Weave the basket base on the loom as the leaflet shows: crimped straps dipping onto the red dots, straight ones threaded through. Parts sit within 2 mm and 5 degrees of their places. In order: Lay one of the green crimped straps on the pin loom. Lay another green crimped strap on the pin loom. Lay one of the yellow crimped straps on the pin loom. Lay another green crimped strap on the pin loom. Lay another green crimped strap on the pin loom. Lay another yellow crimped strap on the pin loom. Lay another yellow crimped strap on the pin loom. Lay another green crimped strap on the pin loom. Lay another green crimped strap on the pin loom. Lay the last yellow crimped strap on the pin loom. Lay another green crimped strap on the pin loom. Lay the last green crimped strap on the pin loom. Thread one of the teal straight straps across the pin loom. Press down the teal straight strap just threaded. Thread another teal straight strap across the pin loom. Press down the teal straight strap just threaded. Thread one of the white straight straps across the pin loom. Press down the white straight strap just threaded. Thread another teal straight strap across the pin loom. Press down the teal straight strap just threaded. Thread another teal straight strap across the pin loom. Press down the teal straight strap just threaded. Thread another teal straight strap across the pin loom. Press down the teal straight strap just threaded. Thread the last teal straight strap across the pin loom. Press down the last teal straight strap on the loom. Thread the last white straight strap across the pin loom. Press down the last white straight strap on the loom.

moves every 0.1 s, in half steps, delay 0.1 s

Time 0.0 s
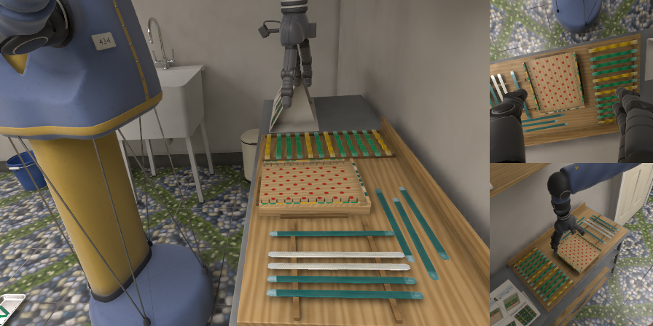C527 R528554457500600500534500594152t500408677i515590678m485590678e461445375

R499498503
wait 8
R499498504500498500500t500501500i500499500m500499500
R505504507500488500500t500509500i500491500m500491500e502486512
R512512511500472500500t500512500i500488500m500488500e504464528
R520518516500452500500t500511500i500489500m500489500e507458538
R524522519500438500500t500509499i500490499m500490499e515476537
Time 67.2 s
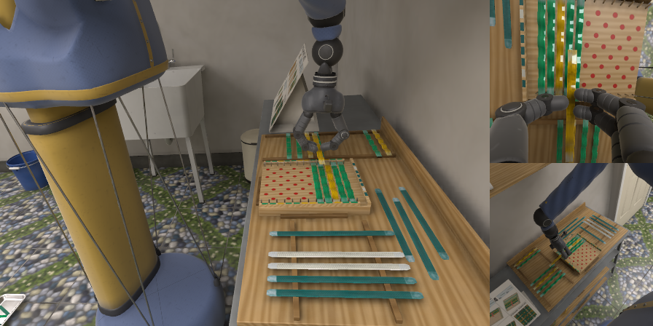C527 R543600457492599489401493511007t500484659i515513660m485514660e507453389

R464518419499502503500
R474516443e479508459
R485510469e487502475
R492504490
R496502495
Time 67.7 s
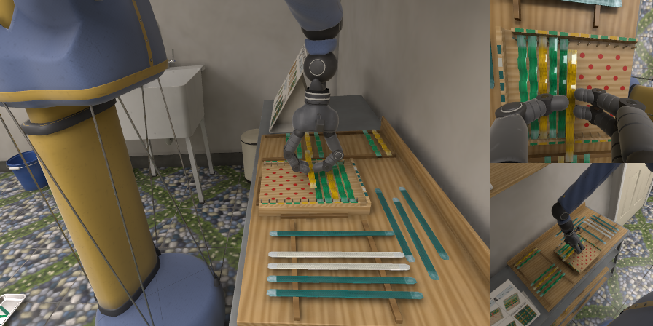C527 R534604438491599489401492512007t500484659i515513660m485514660e500454373

hold
R498498501
hold
hold
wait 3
R499498504
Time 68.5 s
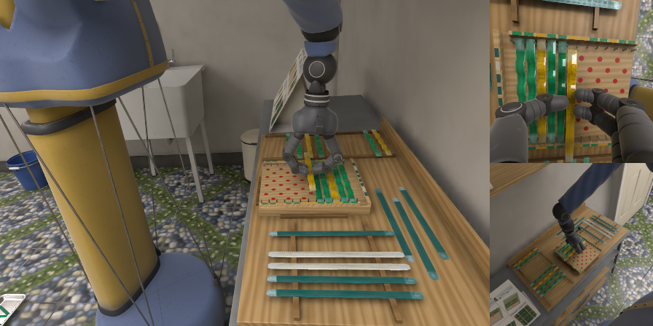C527 R534604437490599489401492512007t500484659i515513660m485514660e499454373

hold
hold
hold
R497500492499500498500
R496502482
R494510477501500497500
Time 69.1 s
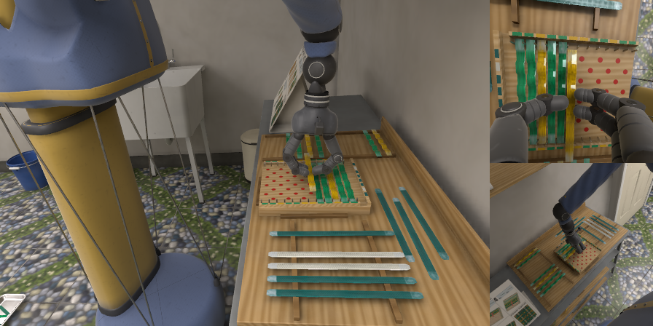C527 R534605436491599489401492512007t500484659i515513660m485514660e499454372

R495516480501502496500m500495497
R497518491
R497512499
R499506503
hold
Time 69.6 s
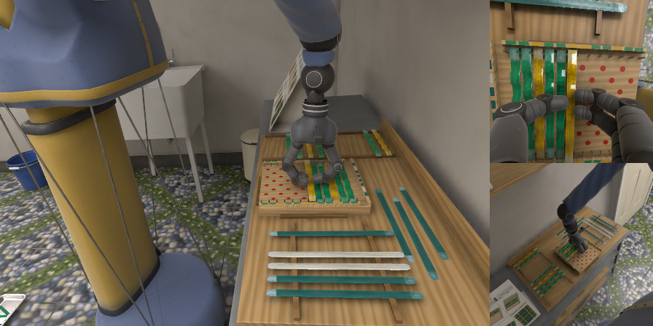C527 R533609432493599489401494513007t500484659i515513660m485514660e497457369

hold
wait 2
Rt500504498i500497498m500496498
Rt500501499i500499499m500499499
Rt500499500i500501500m500501500
Rt500498500i500502500m500502500
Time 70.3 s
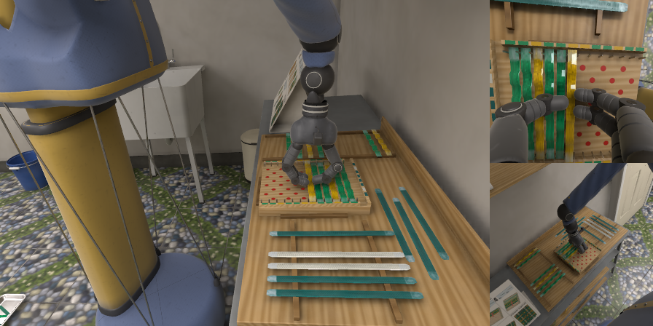C527 R533609432493599489401494513007t500484659i515513660m485514660e497457369

Rt500497500i500503500m500503500
R499498503i500504500
hold
Ri500501500
R499494503
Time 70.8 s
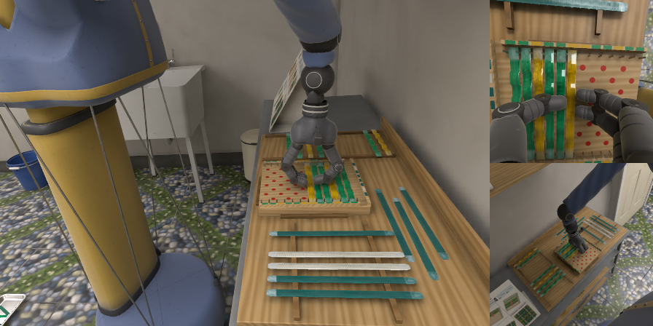C527 R533609432493599489401494513014t500481659i515517660m485517660e497457369

R500482506
R501466515
R503458539e510474522
R509456569499498498500
R514472595
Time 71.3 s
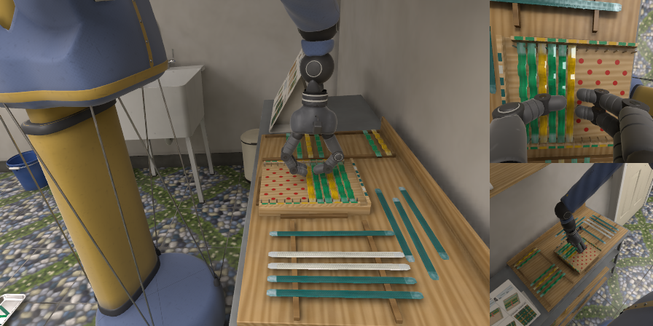C527 R534602438493599490401495513014t500481659i515517660m485517660e498453370

R516488607499500498500
R516498613499498496500e544516584
R515498611e540514586
R516498613501498496500e537514589
R514500614e533518588
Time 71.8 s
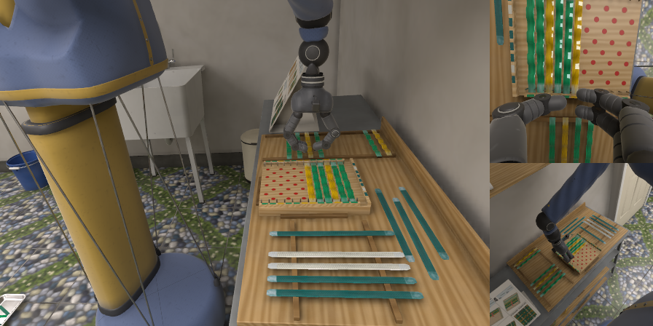C527 R539600465495599489401497511014t500481659i515517660m485517660e508454391

R517500615501498496500e530516591
R513506612e527522595
R512508602499500496500
R512510585501500496500
R508512561
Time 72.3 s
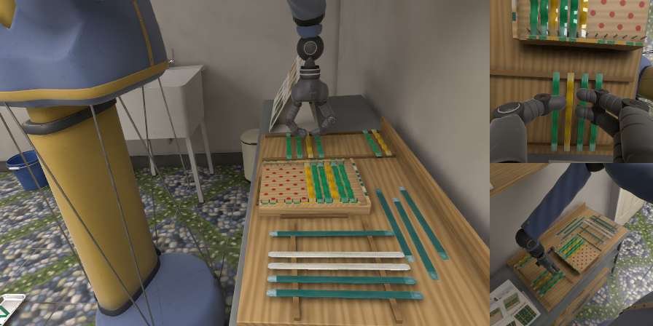C527 R543602493498599488401499511014t500481659i515517660m485517660e516458415

R504508535
R499504515
R498500507
R499498503500500500500
hold
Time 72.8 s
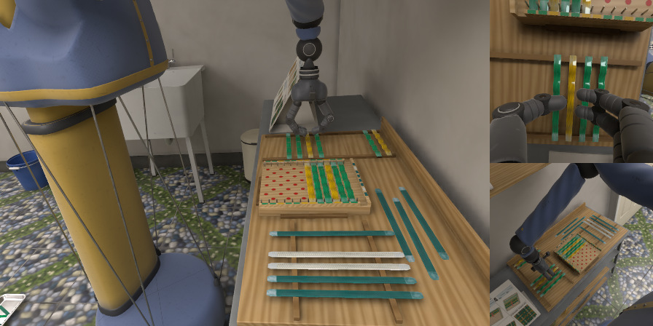C527 R544604500499599489401500510014t500481659i515517660m485517660e517461423

hold
hold
R498498501
R497498499
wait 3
R498512501
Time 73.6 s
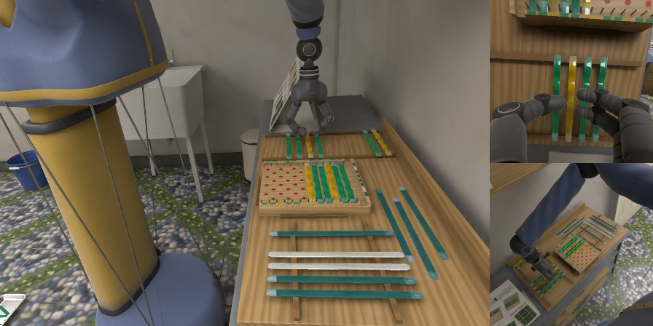C527 R544604500499599489401500510014t500481659i515517660m485517660e517461423

R498528501
R498542501
R500544500
R498536501
R498524501
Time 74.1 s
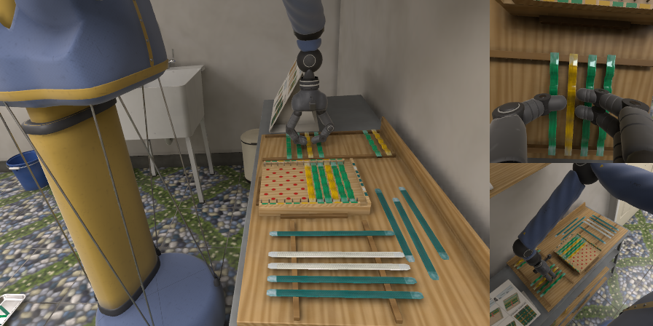C527 R544613499498599489401500510014t500481659i515517660m485517660e517467424

R499510503
hold
hold
hold
Rt500505501i500495500m500495500
hold
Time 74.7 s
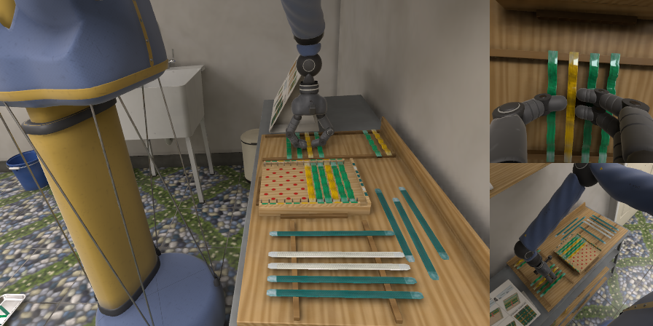C527 R544615499499599489401500510013t500482658i515517660m485517660e518470424

Ri500495500m500495500
Rt500499500i500499500m500499500
Rt500501498i500498498m500498498
Rt500503497i500497497m500497497
Rt500504498i500496498m500496498
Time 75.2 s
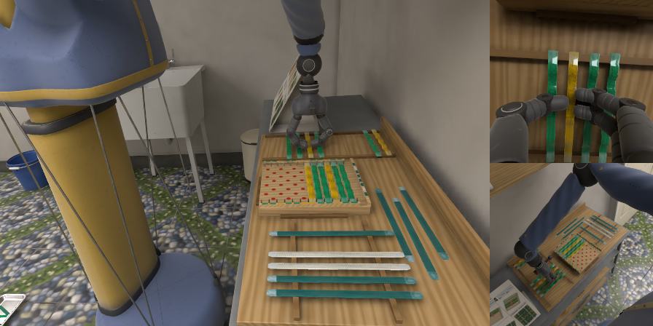C527 R544615499499599489401500510007t500484658i515514661m485514661e518470424

hold
R498488501
R498470501i500496498m500496498
R496448495500510500500t500505498m500496498e497466486
R492432484500532500500e495460466
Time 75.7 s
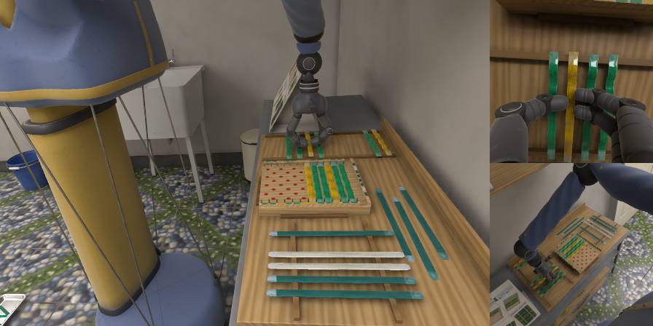C527 R544613499499599489401500510007t500484659i515514660m485514660e517468423

R491434467500558500500
R489454455501584502500
R486476448501600502500
R486488448499604503500
R485496450499604503500e479540421
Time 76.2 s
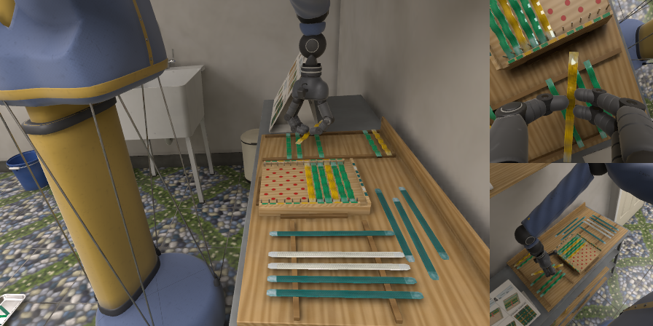C527 R542599490494599492422500563007t500484659i515514660m485514660e514465407

R484500455498604501500e473536423
R487498456500606500500e469544416
R487496458500604500500e465544417
R485502457501604502500e460546416
R487498456501604502500e457544420
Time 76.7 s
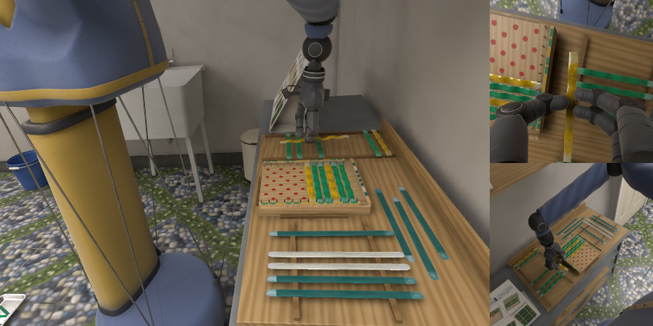C527 R538599478490599501507500600007t500484659i515514660m485514660e507476385

R487504456500604500500e453544421
R484504455498604501500e453538425
R484502455498602501500e449538427
R483504451500604500500e445540428
R482508447500598500500e444534431
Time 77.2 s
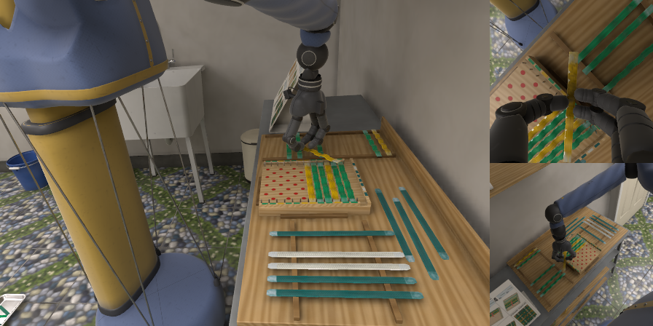C527 R535600465495599509586500552007t500484659i515514660m485514660e495486365

R480514443500586500500e447530438
R484514448500560500500t500506496
R489512462500528500500
R493510479
R495504493
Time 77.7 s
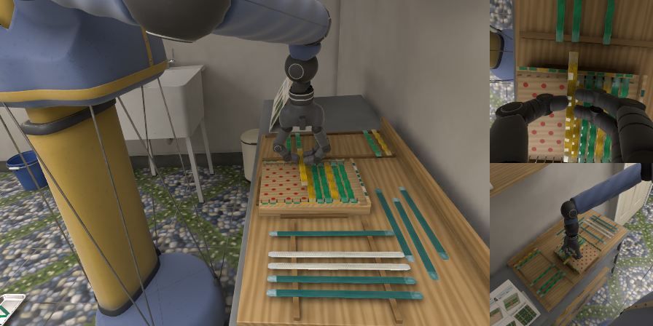C527 R531603452502599511600499490007t500484659i515514660m485514660e482492351

R497500499
hold
hold
hold
hold
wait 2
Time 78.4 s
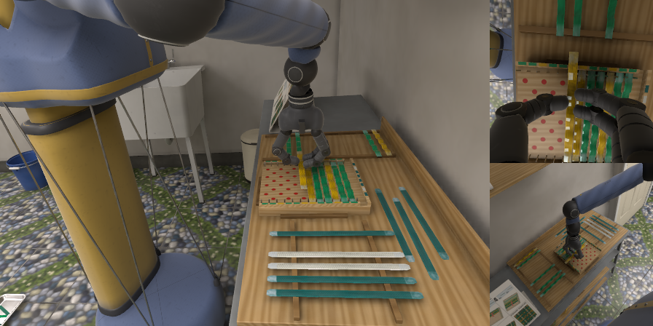C527 R530604450502599511600499491007t500484659i515514660m485514660e481493349

hold
R499498504
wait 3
R498498494
R497500484499502503500
R496500476499502504500
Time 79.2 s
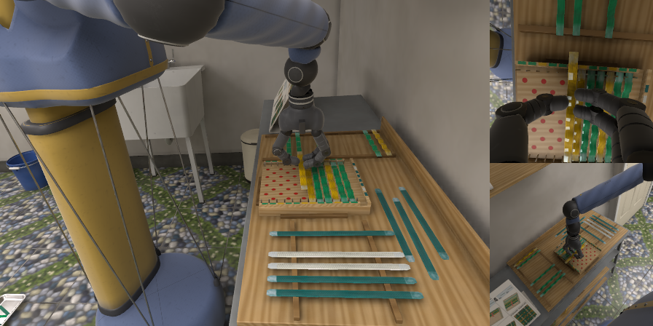C527 R530604449502599511600499490007t500484659i515514660m485514660e481493349

R497502473499500504500
R498510477499500504500
R497516486499500504500
R498516494
R500512500
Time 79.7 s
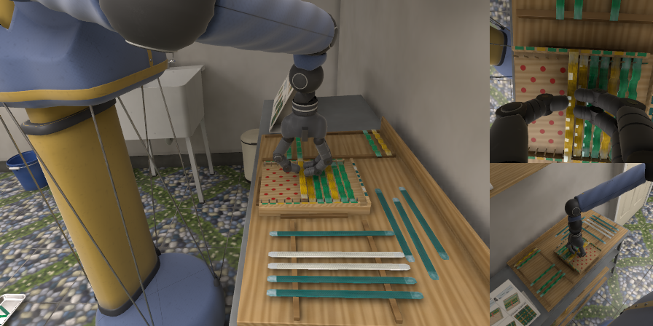C527 R530607443497599511599504490007t500484659i515514660m485514660e479493347

R499506503498500501500
hold
hold
Rt500504497i500497499m500497498
Rt500501499i500499500m500499500
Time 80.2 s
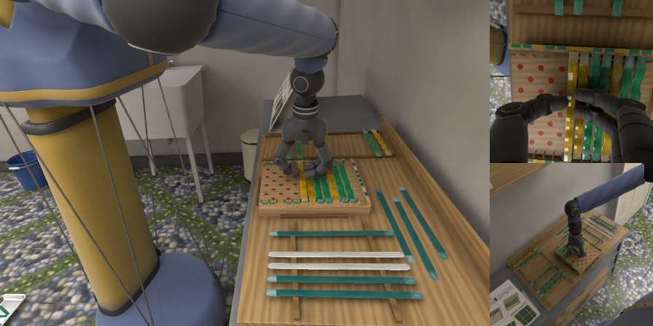C527 R530609443497599510599504490007t500484659i515514660m485514660e479494347

Rt500499500i500501500m500501500
Rt500497500i500502500m500502500
Rt500496500i500503500m500503500
Rt500497500i500503500m500503500
Rt500499500
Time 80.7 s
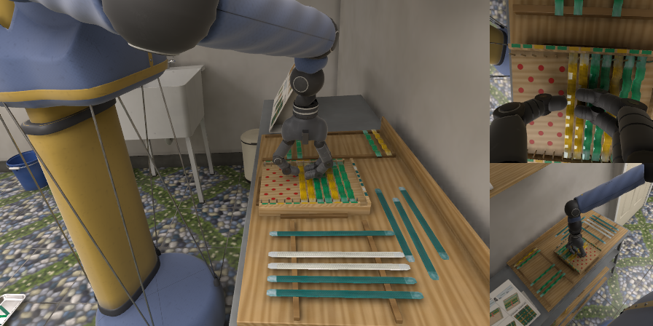C527 R530609443497599510599504490012t500481659i515516661m485516660e479494347

hold
R499494503
R500480506
R503464516500496500500e510478505
R512460536500470500500e530470526
R520464552500438500500e548466547
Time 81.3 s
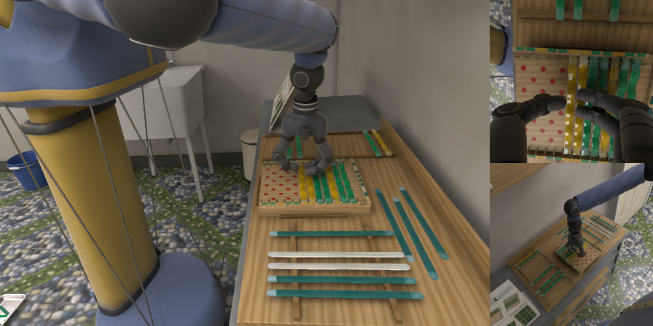C527 R530605444497599510600504491014t500481659i515517660m485518661e480492348

R524476562500416500500e558466563
R525488561502404499500e558470569
R522494558502400499500e555474572
R521496554501398497500e554472576
R518498553501400497500e549466574
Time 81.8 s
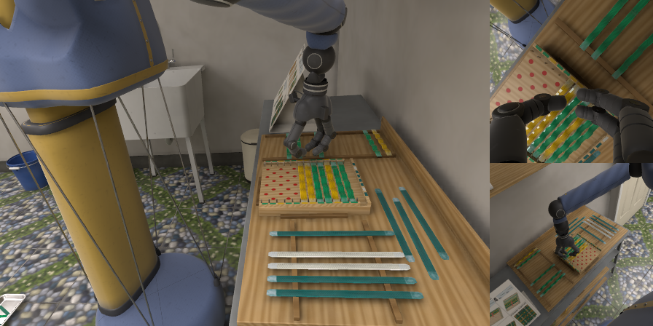C527 R536600459491599507579503561014t500481659i515517660m485518661e494484364

R518498551502398499500
R517496549502398499500
R520496550502398499500
R518500551500398500500
R518500551500400500500
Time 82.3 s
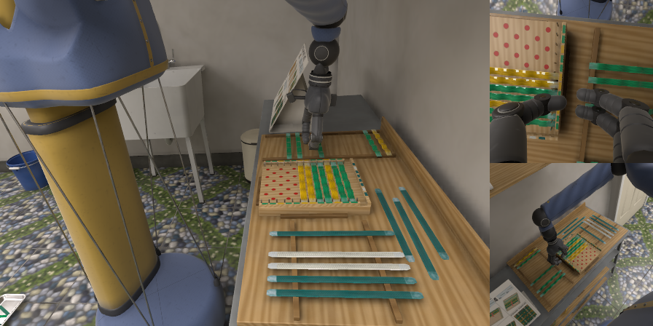C527 R541600471489599498498502600014t500481659i515517660m485518661e506475384

R518498551502400499500
R518500553502398499500e527454584
R519502555500400500500
R521502560500402500500
R522508564500412500500
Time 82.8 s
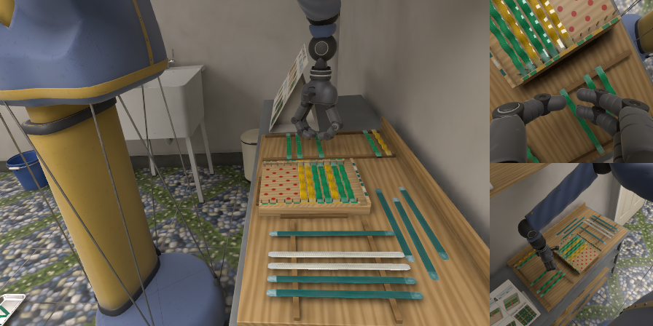C527 R547601485494599490419501558014t500481659i515517660m485518661e514464407

R522508562500428500500
R517510549500458500500
R511508532
R506504517
R501500508
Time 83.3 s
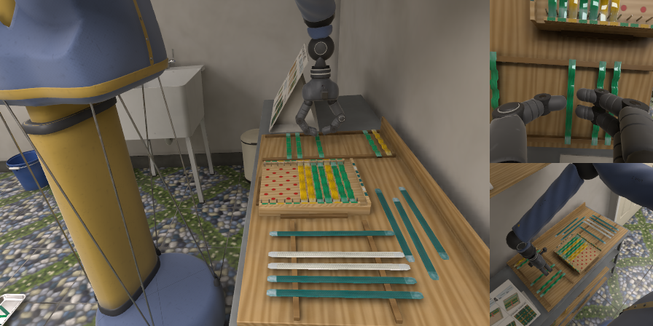C527 R552604498498599488400499510014t500481659i515517660m485518661e517462424

hold
hold
hold
R499512503e501506504
R499526504
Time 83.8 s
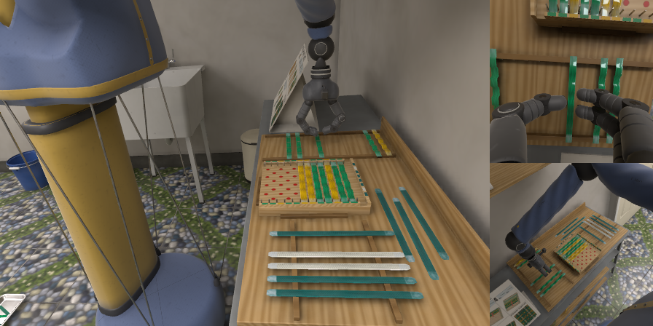C527 R553604499499599488401500510014t500481659i515517660m485518661e518463425

R498540505502500499500
R499544503
R498538501
R499524503
hold
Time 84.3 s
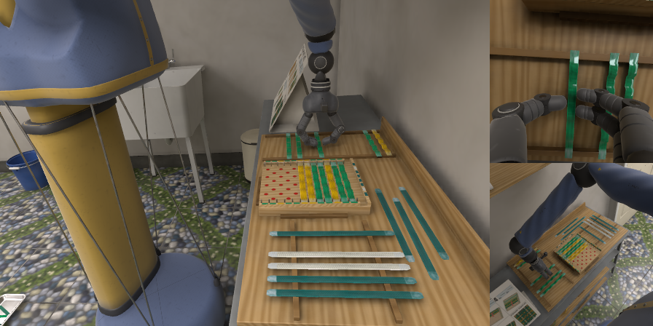C527 R553615499498599489401500510014t500481659i515517660m485518661e518469426

R498500501
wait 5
R498498501
hold
hold
Rt500506500i500494500m500494500
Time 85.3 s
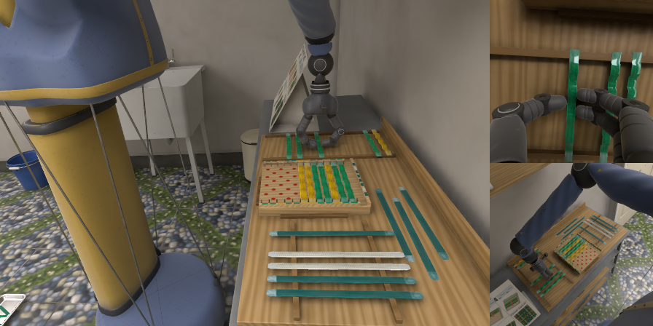C527 R552615499499599489401500510014t500481659i515517660m485518661e518471426

hold
hold
Rt500499499i500499499m500499499
Rt500501498i500498498m500498498
Rt500503497i500496497m500497497
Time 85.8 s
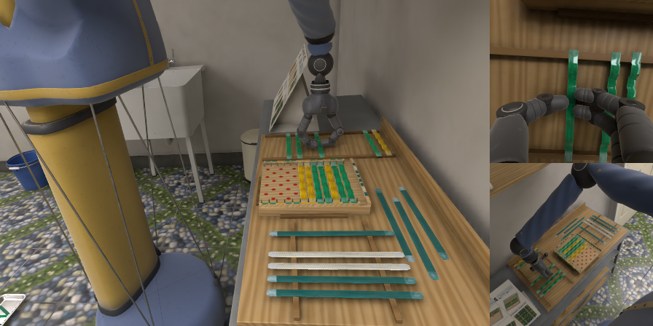C527 R552615499499599489401500510007t500484659i515514661m485514661e518470426

Rt500505497m500496498
hold
R498488501
R498470501
R495448491
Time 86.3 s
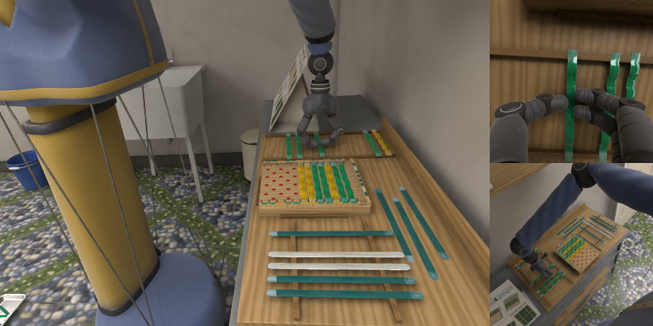C527 R552614499499599489401500510007t500484659i515513660m485513660e518470426

R488428477
R474430450e489444443
R462452420e482458417
R453478400e476476400
R450492392e472482402
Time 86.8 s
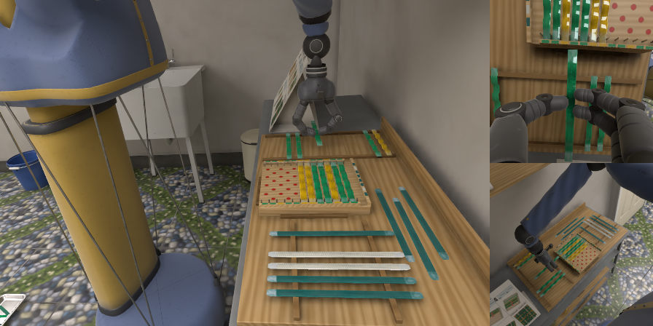C527 R547600486500599489401501510007t500484658i515513660m485513660e515458413

R451498394
R449500395
R449502397
R449504395e457492407
R453510400e457496413
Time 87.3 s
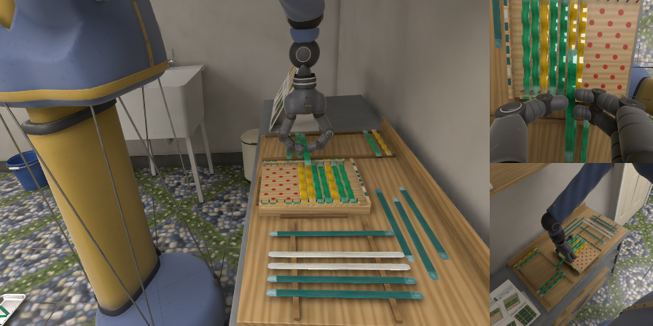C527 R533600458500599489401501510007t500484658i515513660m485513660e506454386

R457516411e461504425
R466518431e466510438
R479516459e478510461
R489508481
R495500493
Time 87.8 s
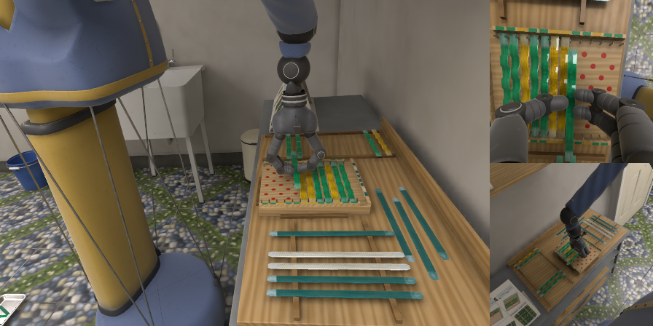C527 R525604439499599489401500510007t500484658i515513660m485513660e497454368

hold
hold
hold
hold
R499498503
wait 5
R497498503
Rt500506497i500497499
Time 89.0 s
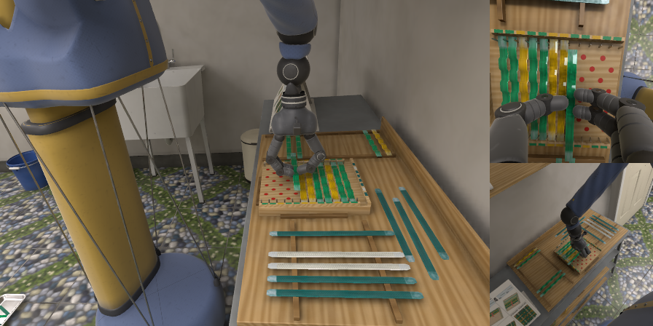C527 R525605438499599489401500510007t500484658i515513660m485513660e496454368

hold
hold
R497500492e488514479
R495504480501502497500e479528465
R493512475501502496500e473542454
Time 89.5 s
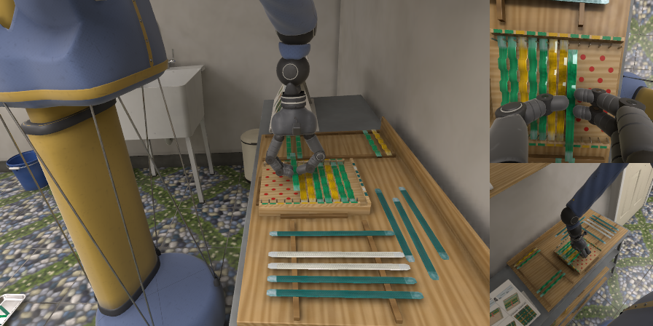C527 R524605438499599489401500510007t500484659i515513660m485514660e496455366

R495516479500502494500e475540460
R496520489501502496500e486530477
R499514498e495516491
R499506504499502498500e499508498
Re499508498
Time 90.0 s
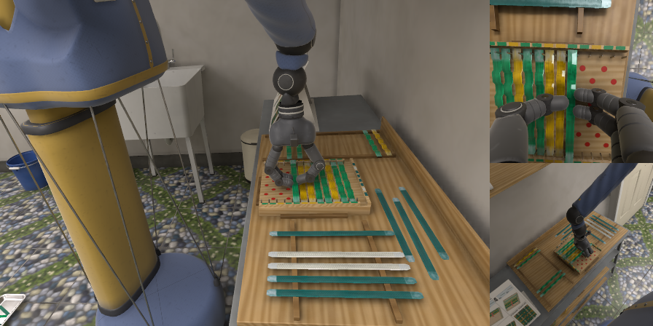C527 R524609433502599490401503512007t500484659i515513660m485514660e491462359

hold
hold
R498498501
R497498499
hold
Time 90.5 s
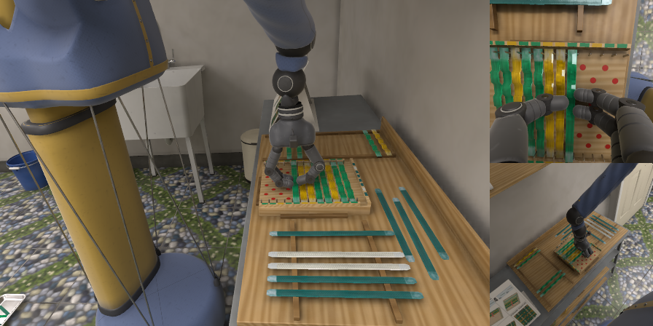C527 R524610433503599490401504513007t500484659i515513660m485513660e491463359

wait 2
Rt500503498i500499500m500498499
Rt500500501i500499500m500499500
Rt500498500i500502500m500502500
Rt500497500i500503500m500503500
R499498503t500497500i500504500m500504500
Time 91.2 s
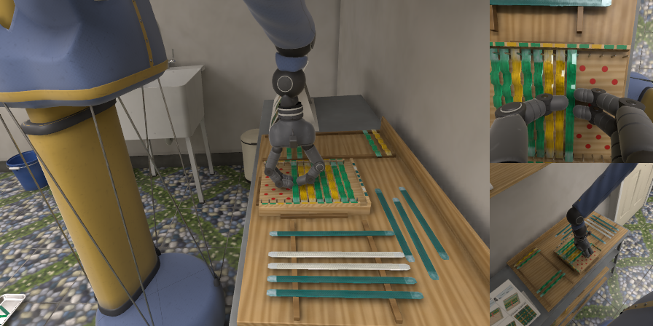C527 R523610433503599490401504513008t500483659i515513660m485514660e491463359

hold
Rt500498500
Rt500498500
R499488504
R500474506
R502460525t500501500
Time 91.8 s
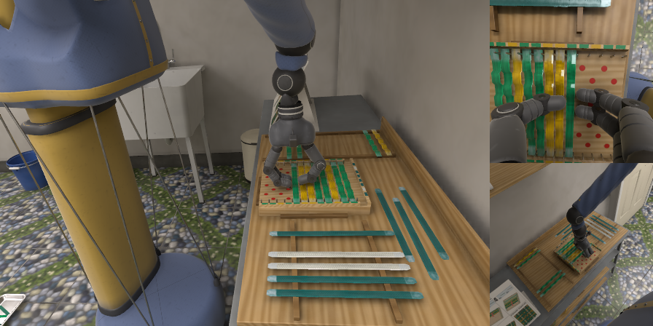C527 R524608433503599490401504513015t500480659i515517660m485517661e491462359

R508454554499498503500
R514462584499498504500e541482562
R518478602499500504500e552492582
R520492612500500506500
R520496614498500507500
